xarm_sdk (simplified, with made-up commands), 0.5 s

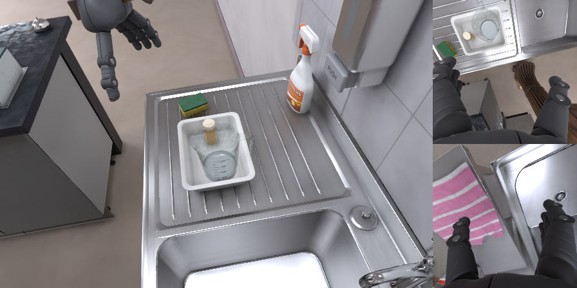R 700 -237 1113, 0 0 -100, 0 100 0, 126, tips 0 -75 145, 23 74 147, 0 74 147, -23 74 147. L 454 548 1440, 16 -6 -99, 2 -100 6, 126, tips 0 89 136, 23 -86 139, 0 -86 139, -23 -86 139. Camera 710 144 1735, -17 61 -77, 98 17 -8
right.set_servo_cartesian([700.5, -237.1, 1113.2, 180.0, 0.0, 180.0])
right.set_gripper_position(850)
right.move_thumb(0.0, -75.3, 145.1)
right.move_index(23.0, 73.6, 146.8)
right.move_middle(0.0, 73.6, 146.8)
right.move_ring(-23.0, 73.6, 146.8)
left.set_servo_cartesian([453.7, 547.5, 1440.1, 176.4, -8.9, 1.8])
left.set_gripper_position(850)
left.move_thumb(0.0, 89.1, 136.3)
left.move_index(23.0, -86.3, 139.1)
left.move_middle(0.0, -86.3, 139.1)
left.move_ring(-23.0, -86.3, 139.1)

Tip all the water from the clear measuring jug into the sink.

right.set_servo_cartesian([699.9, -236.6, 1113.7, 180.0, 0.0, 180.0])
left.set_servo_cartesian([561.5, 535.6, 1416.7, 136.4, -25.4, 26.5])
left.move_thumb(0.0, 82.8, 140.8)
left.move_index(23.0, -81.0, 142.9)
left.move_middle(0.0, -81.1, 142.9)
left.move_ring(-23.0, -81.1, 142.9)
